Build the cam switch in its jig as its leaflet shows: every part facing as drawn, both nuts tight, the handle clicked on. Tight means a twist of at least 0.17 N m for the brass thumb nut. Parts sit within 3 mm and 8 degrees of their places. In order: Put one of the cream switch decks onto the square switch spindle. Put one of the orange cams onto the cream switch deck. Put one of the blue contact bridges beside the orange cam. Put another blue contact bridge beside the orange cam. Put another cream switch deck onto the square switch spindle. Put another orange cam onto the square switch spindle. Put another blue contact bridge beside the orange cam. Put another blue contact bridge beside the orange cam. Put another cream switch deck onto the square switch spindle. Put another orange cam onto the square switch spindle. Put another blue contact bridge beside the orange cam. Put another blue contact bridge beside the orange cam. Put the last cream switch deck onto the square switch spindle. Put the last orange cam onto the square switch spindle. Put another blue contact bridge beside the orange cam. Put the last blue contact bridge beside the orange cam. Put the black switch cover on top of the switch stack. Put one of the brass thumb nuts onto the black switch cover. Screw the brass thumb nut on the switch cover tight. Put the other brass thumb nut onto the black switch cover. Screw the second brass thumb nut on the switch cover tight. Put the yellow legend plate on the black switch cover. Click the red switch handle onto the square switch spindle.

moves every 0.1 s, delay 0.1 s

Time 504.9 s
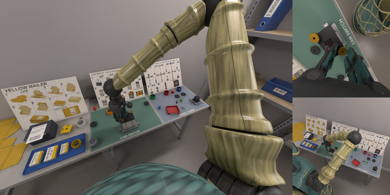C542 R456626342500600500466500406031e554499354

R500500494500445500500e511523515
R502501496500446501500e511522513
R502501496500446501500e511520512
R503500496500447500500e511520511
R503500497500448500500e509518509
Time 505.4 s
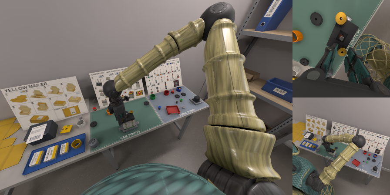C542 R457626339500600500564500424031e560511362

R504500498500449501500e511518508
R504500499500449501500e511518508
R504500500500449500500e510517507
R504500500500450500500e509516506
R504501500500450500500e509516506
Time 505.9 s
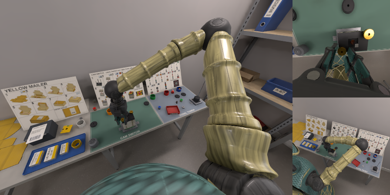C542 R459626339500600500599500512031e566521367

R504500502500451500500e509515505
R503500503499451500500e508514505
R502500503500451500500
R500501502500469500488e503508503
R499500499500509500500
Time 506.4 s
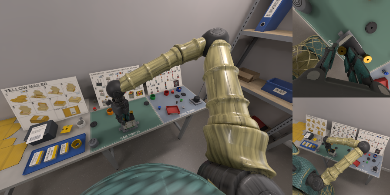C542 R461626340500600500548500588031e570529369

R498499497500539500500e496491497
R497499496500549500500
R496499497500550500500e492485495
R496499498500550499495e491486495
R496499499500550499500e490485494
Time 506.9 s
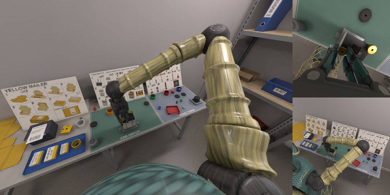C542 R460626339500600500589500546022e568524368

R496499500501550499500e490483493
R496499501501551499500e489482493
R496499502500552499500e489482492
R496499503500552499500e489481491
R497499503501552499500e489481490
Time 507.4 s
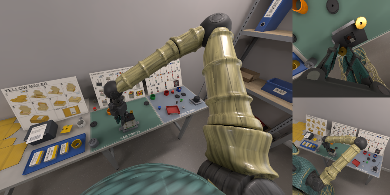C542 R458626339500600500588500452022e563515364

R498499503501551499500
R498499504500553499500e489479488
R499499505500554499500e490479488
R500499505500554499500e489478486
R501499504501554499500e488476484
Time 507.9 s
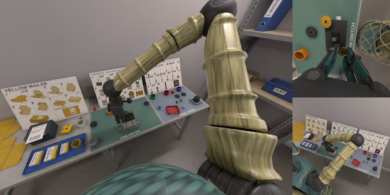C542 R456626341500600500506500400022e557505358

R502499504501555499500e488475482
R503499504501554499500e486474480
R502499502501530500514e492485489
R499499499500485500509
R498499497500455500500e510519515
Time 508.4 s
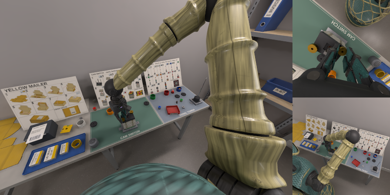C542 R457626343500600500426500433026e551494351

R498500496500446500500e511524517
R498500495501444500500e512524517
R499500495501445500500e510523515
R501501495500447500500e510521513
R502501495499447500500e511521512
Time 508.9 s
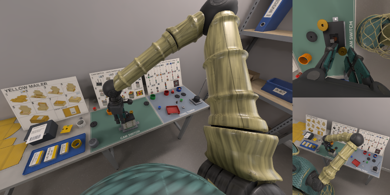C542 R456626341500600501513501401031e557505359

R502500496500447500500e511520511
R503500496500448501500e511519510
R503500497500449501500e511518509
R504500498500449500500
R504500499500448500500e510518507
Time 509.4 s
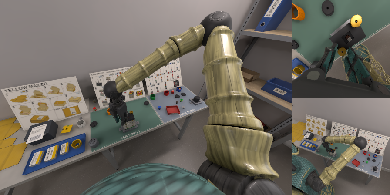C542 R458626339500600500591500458031e563516365

R504500500500449500500e511519508
R505501501500450500500e510517507
R503500501500450500500e509515506
R503500501499451500500
R503500503499451500500e508513504
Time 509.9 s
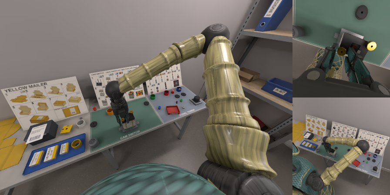C542 R460626339500600501586500552031e568525368

R502500503500451500500
R501500502500463501500e505511503
R500500501500484500500
R500500500500497500500
hold
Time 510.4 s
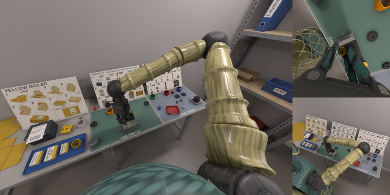C542 R461626340500600500532500595031e571531370

R500500500500500500488
R500500499500513500500
R498499497500534500500e495491497
R497499496500546499500
R497499497500550499500e492486496
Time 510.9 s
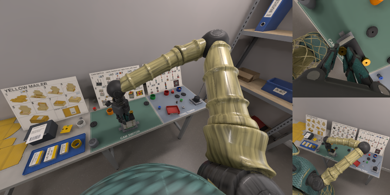C542 R461626340500600500553500585023e571529369

R496499498500550500495
R496499498500549500500e492486495
R496499499501549499500e491486495
R496499500501550499500e491485494
R496499501500552499500e490484493
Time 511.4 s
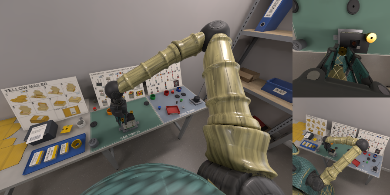C542 R459626339500600500600500506023e566521367

R496499502500553499500e490481492
R496499503500552499500e489480491
R497499503501552499500e490480490
R498499504501552499500
R498499504500553500500e490480488
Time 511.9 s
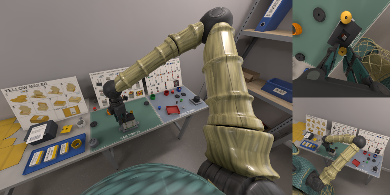C542 R457626340500600500559500419023e560512362

R499499505500554500500e491480488
R501499505501554499500e489478486
R501500504500554499500e487476484
R502499504500555499500e486475482
R503499504501553499515e486475481
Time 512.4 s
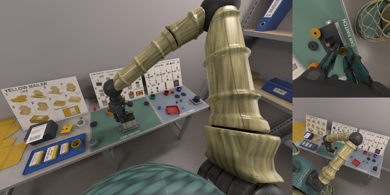C542 R456626342500600500461499408023e554500355

R501499502501522499508
R499499498500477500500
R498500497500452500500e513523517
R499501496500445500500
R499500495500445500500e512524517
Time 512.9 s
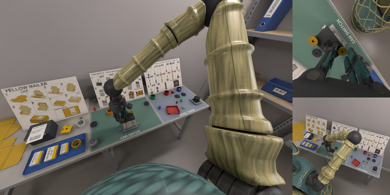C542 R457626342500600500456500410031e554499354

R499500494500446500500e511523515
R501501495500446501500e511522513
R502501496500447501500e511520511
R502500496500448500500e510519511
R503500497500448500500e509519509
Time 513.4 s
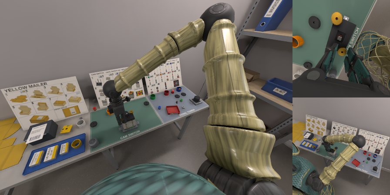C542 R457626340500600500555500416031e560511362

R503500498500448500500
R504500498500449500500e510517508
R504500499500449500500e510518508
R504500500499450500500e511517507
R504500500499450500500e510516506
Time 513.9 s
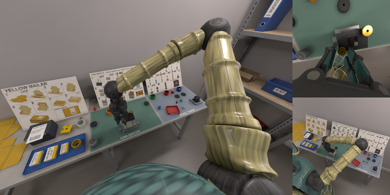C542 R459626339500600501600500500031e566521367

R504500501500450501500e510515505
R503500502500451501500e510515505
R502500503500451500500
R502501503500453500488e506512504
R500500501500485500500
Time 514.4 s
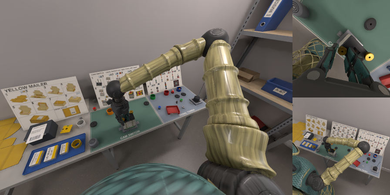C542 R461626340500600500557500582031e570529369

R499500498500525500500e497494498
R498500497500545499500
R497500497500550499500e492487496
R496500498500551500494
R496500498500550500500e491485495
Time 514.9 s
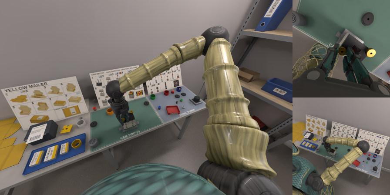C542 R460626339500600500583500556023e569526369

R496500499500550499500e490485495
R496500500500551499500e490485494
R496500501500551499500e490484493
R496500502500552499500e489482492
R497500503501552499500e489482491
